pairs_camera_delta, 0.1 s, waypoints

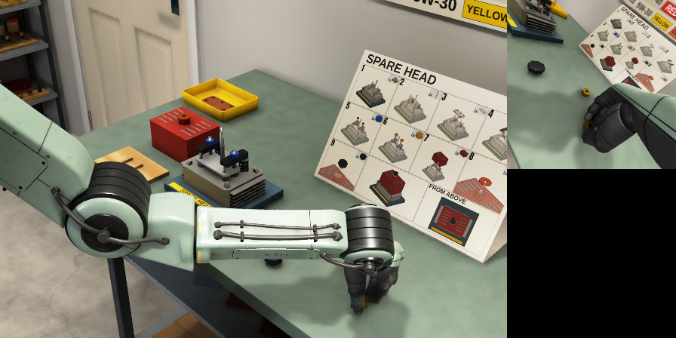R 185 221 1092, 1 85 53, 40 -49 78, 16, tips 20 39 148, 31 75 149, 8 74 149, -14 49 77. Base. Camera 785, 0 -85 -53

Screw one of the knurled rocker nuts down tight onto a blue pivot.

position x=-2 y=-17 z=-6 rotation rx=+0.2 ry=-0.1 rz=+0.3 grip=-15 thumb thumb_x=+1 thumb_y=+20 thumb_z=-7 index index_x=-2 index_y=-11 index_z=-3 middle middle_x=+0 middle_y=-9 middle_z=-4 ring ring_x=+0 ring_y=+0 ring_z=-3 | base forward=+0 left=+0 turn_left=+0.0
